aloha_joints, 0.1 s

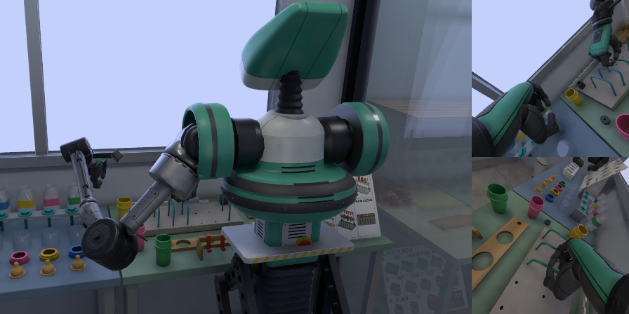R joints 79 0 -90 58 97 -62 -36, 470 142 84, -10 -16 -98, -1 99 -16, 0, tips 17 37 106, 19 53 108, 7 45 63, -10 43 56, -22 41 51. L joints -18 40 41 119 75 -66 -26, 415 421 195, 29 -10 -95, -90 31 -31, 6, tips 18 -32 106, 18 -63 108, 7 -43 74, -10 -40 66, -21 -39 60. Torso joints 291. Base. Camera -945 484 724, 89 -33 -31, -32 -94 6
[-0.314, 0.707, 0.719, 2.085, 1.312, -1.157, -0.454, 0.07, 0.018, -0.032, 0.106, 0.018, -0.063, 0.108, 0.007, -0.043, 0.074, -0.010, -0.040, 0.066, -0.021, -0.039, 0.060, 1.370, 0.002, -1.563, 1.013, 1.696, -1.079, -0.632, 0.00, 0.017, 0.037, 0.106, 0.019, 0.053, 0.108, 0.007, 0.045, 0.063, -0.010, 0.043, 0.056, -0.022, 0.041, 0.051, 0.291, 0.000, 0.000, 0.000]

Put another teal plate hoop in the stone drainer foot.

[-0.314, 0.707, 0.719, 2.086, 1.312, -1.157, -0.454, 0.07, 0.018, -0.031, 0.106, 0.018, -0.062, 0.108, 0.007, -0.044, 0.074, -0.010, -0.040, 0.066, -0.021, -0.039, 0.060, 1.369, 0.001, -1.564, 1.010, 1.695, -1.078, -0.634, 0.00, 0.017, 0.034, 0.106, 0.018, 0.056, 0.108, 0.007, 0.044, 0.064, -0.010, 0.044, 0.055, -0.021, 0.041, 0.051, 0.291, 0.000, 0.000, 0.000]
